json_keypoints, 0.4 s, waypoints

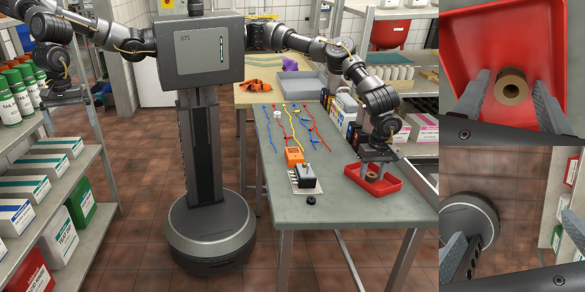R 376 -482 259, 0 0 -100, 0 -100 0, 110. L 634 466 24, 0 0 -100, -27 -96 0, 50. Base. Camera 1328 -233 660, -84 20 -50, 25 97 -4
{"right": {"points": [375.5, -482.2, 378.9, 375.6, -417.2, 258.9, 375.5, -547.2, 258.9]}, "left": {"points": [634.0, 466.1, 144.0, 624.6, 432.2, 24.0, 643.5, 499.8, 23.9]}, "base": [0.0, 0.0, 0.000]}

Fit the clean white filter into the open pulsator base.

{"right": {"points": [375.7, -482.3, 378.9, 375.7, -417.3, 258.9, 375.6, -547.3, 258.9]}, "left": {"points": [607.0, 438.2, 209.2, 595.1, 405.1, 89.2, 619.6, 470.9, 89.2]}, "base": [0.2, 0.0, 0.000]}
